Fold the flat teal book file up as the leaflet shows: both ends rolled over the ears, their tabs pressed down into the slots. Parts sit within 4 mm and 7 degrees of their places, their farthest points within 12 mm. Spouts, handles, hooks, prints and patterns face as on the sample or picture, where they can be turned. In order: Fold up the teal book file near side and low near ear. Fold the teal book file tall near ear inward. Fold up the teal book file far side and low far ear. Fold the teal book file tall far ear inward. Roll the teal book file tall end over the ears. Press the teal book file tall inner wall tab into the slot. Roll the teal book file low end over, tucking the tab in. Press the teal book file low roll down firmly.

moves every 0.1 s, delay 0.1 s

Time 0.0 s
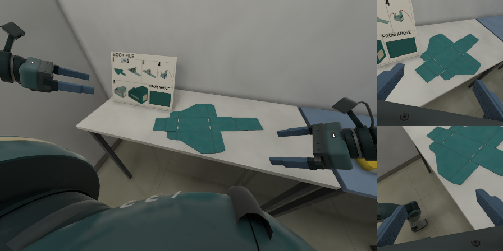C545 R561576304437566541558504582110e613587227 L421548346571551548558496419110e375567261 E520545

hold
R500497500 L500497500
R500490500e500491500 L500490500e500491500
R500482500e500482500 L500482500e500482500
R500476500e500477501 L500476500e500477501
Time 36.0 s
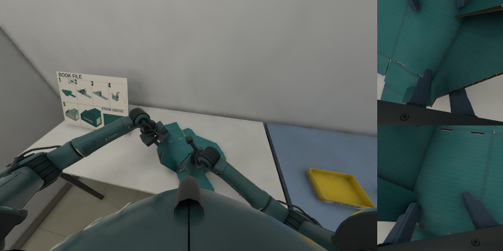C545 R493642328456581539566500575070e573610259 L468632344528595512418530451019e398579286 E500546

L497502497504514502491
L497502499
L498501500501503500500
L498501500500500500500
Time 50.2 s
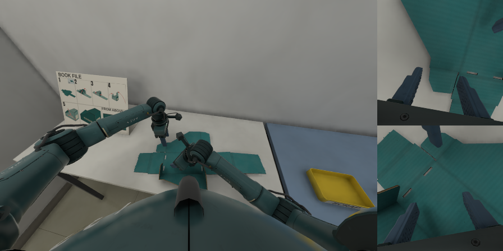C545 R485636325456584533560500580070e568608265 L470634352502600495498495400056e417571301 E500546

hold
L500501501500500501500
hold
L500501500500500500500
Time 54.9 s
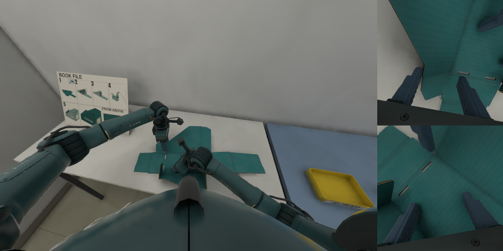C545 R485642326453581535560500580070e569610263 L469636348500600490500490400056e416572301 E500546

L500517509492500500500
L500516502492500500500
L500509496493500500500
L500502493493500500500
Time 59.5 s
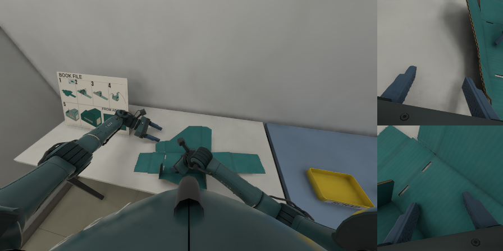C545 R484642326453581535560500580070e569610263 L458638367579562500500500400074e415580296 E500546

hold
L500503499499500500500
L500503496498500500500
L500502490496500500500
L501501486495500500500
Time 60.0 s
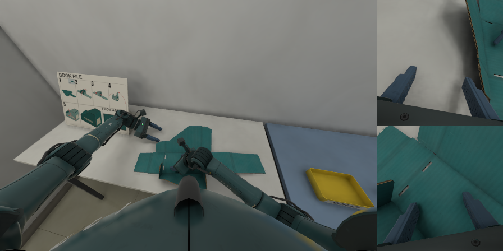C545 R484642326453581535560500580070e569610263 L458638365579562499500499400074e413581294 E500546

L501502482493500500500
L502501481492501500500
L503500481490501500500
L505499482490500500500
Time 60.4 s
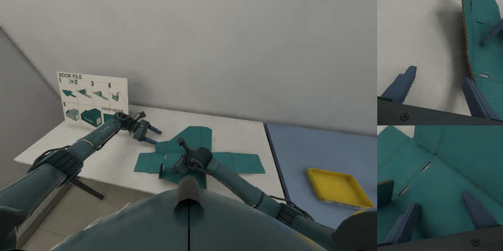C545 R485642326453581535560500580070e569610263 L459637357578562493500489401074e407583290 E500546

L508499484490500500500
L512499485490500500500
L515499490491500499500
L517500493493500499500
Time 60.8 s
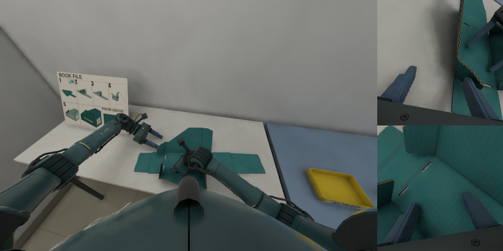C545 R484642326453581535560500580070e569610263 L463636350578560485501475403074e406584288 E500546

L518501496496501500500
L519501498498501500500
L517501499499500500500
L515501498499499500481
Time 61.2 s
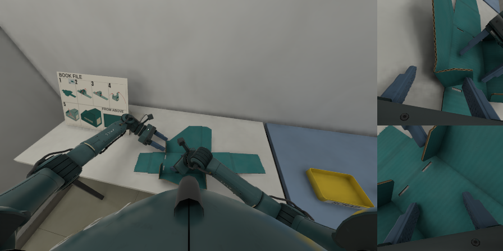C545 R485642326453581535560500580070e569610263 L471636348579559481499470405074e409585289 E500546

L511502496
L509502494499500500469
L507502494
L507503494500500500473
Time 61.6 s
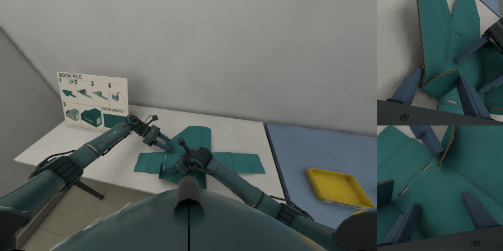C545 R485642326453581535560500580070e569610263 L475636346579559481500469405048e408586287 E500546

L508504494
L508505495499500500490
L507504497499500500490
L506503499500500500494
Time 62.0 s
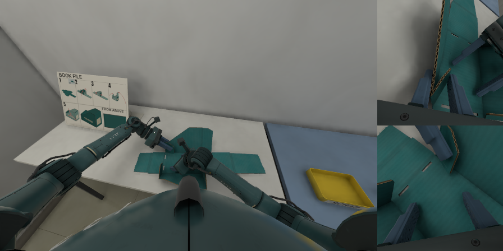C545 R485642326453581535560500580070e569610263 L478636343579559481500469405020e408587286 E500546

hold
hold
hold
L501502502499500499492
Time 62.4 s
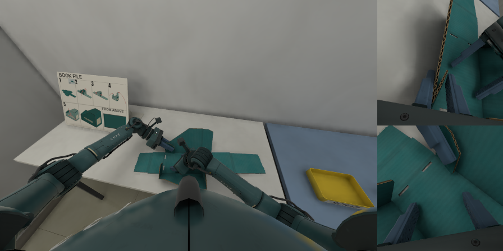C545 R485642326453581535560500580070e569610263 L479637343578559481500470405019e408588286 E500546

hold
L500502501500500500500
L500502501
L500502502500500500497
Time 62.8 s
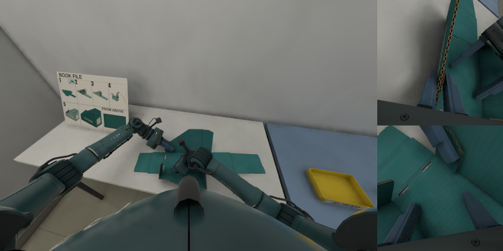C545 R485642326453581535560500580070e569610263 L479637343579559481500470405011e408588286 E500546

L500502502500500500497
hold
hold
L500502502500499501497
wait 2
R505521498
R504515498 L499502503
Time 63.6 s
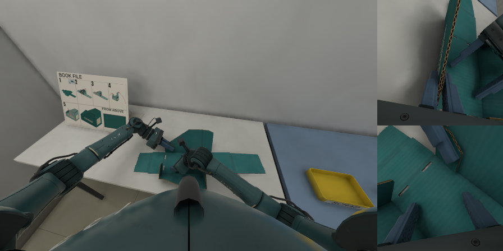C545 R485642326453581535560500580070e569610263 L479637342579558480498470405008e409588286 E500546

R503503499
R503489499 L499502503500498501500
R504472499499499499500
R506458501500497502500e504494511 L499502501
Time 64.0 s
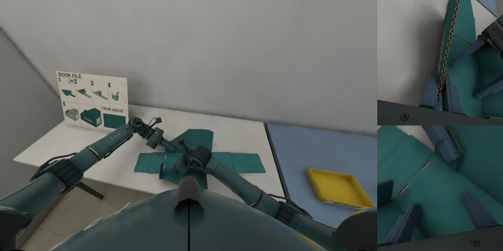C545 R485639324456584533560500580070e569609265 L479636342579558480499469405008e409587286 E500546

R512453500499494503500e510492512
R516451499499492504500e514490514
R519450499499492505500
R520453501499492505500
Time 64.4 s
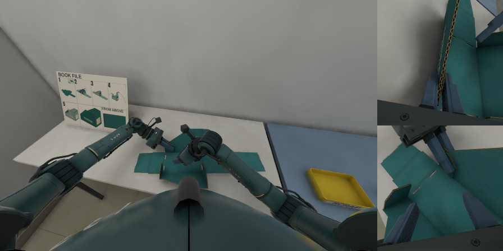C545 R491619324449581528553504585070e575605270 L479637342579558480499469405008e408588285 E500546

R522459508499492505500
R524468515499492505460
R528479523499492505460
R531488531499492505460e515487509
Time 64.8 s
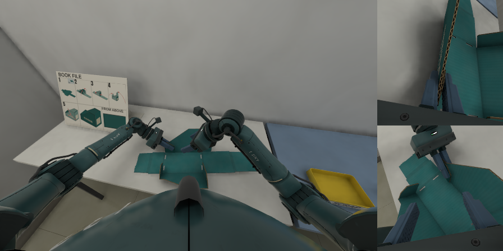C545 R500603328440578521542508590064e582599276 L479637342579558480499469405008e408588285 E500546

R533496538499492505460e512488509
R535501541499492506463e509487511
R535503543500492506500e506486514
R535504543500492505500e503483518
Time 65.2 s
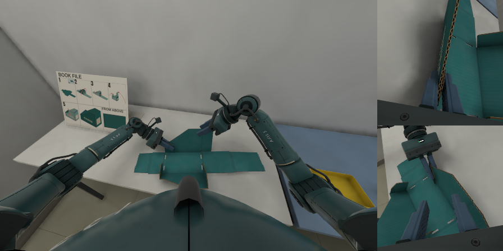C545 R515601344432573512531513594028e586593281 L479637342579558480499469405008e408588285 E500546

R532506538500492505500e499483520
R529510534499492505500e496484519
R521519522499492505500
R512528511500492504500
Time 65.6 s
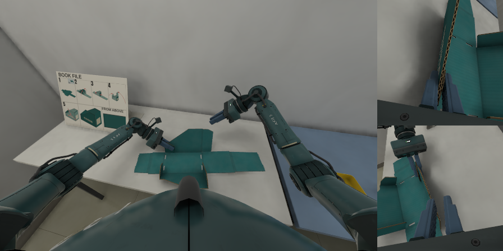C545 R527604360426567503518515597013e585587289 L479637342579558480499469405008e408588285 E500546

R503539497500492504500
R496544488499492505500
R494545482499493505500
R493538479500494504500
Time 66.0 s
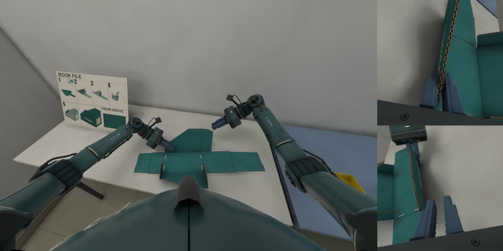C545 R528620358421561493505517598013e582590287 L479637342579558480499469405008e408588285 E500546

R495526477500496502500
R496514476
R497504476e507514478
R495500476
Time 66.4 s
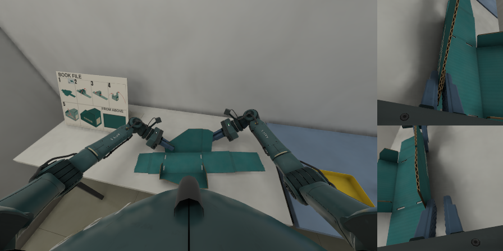C545 R526629348420559490500517599013e584596279 L479637342579558480499469405008e408588285 E500546

R491497476
R488496478
R484495481
R480496485
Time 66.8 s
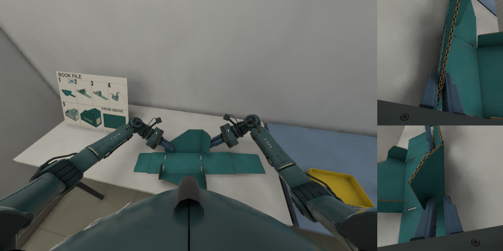C545 R522627340420559491501517599013e586599272 L479637342579558479497469405008e409587286 E500546

R477497489
R475498494
R476499499
R477500502
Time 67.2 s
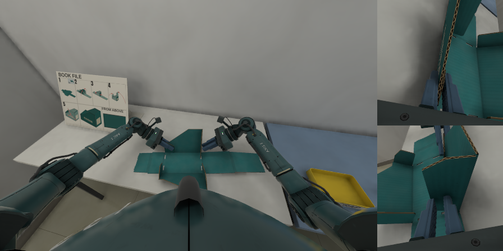C545 R514626336420559490501517598013e583601272 L479637342579558480498469405008e408587286 E500546

R483500503
R489500503
hold
hold
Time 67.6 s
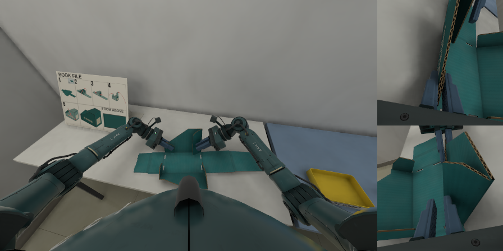C545 R508627337420559490500518598013e580601274 L479637342579558480499469405008e408587285 E500546

hold
R504498501
R510496501e502500499
R520493502500499500500
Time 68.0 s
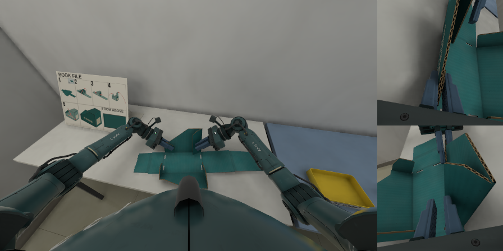C545 R509626337420559490500518598013e581601273 L479637343579558481500469405008e408587285 E500546

R527492502
R531492502499501498500
R530495500498503497540
R529498499496508495540
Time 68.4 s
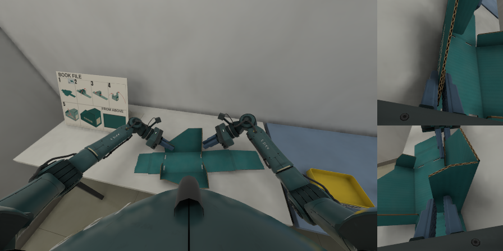C545 R520623337421560489501518598013e587599272 L479637343579558481500469405008e408588285 E500546

R528502498494513493539
R526505497493515491500
R524505497493514491500
R524506497494514491500e512499487
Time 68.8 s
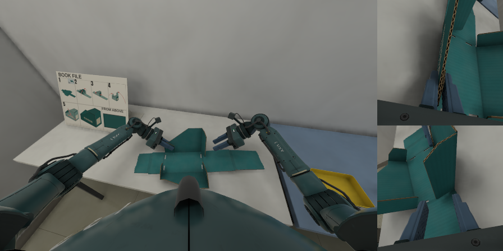C545 R531624336427568498520525595048e595598267 L479637343579558481500469405008e408588285 E500546

R524506497494515492500
R525506497493515492500
R525505497493515491500
R525505497493514491500
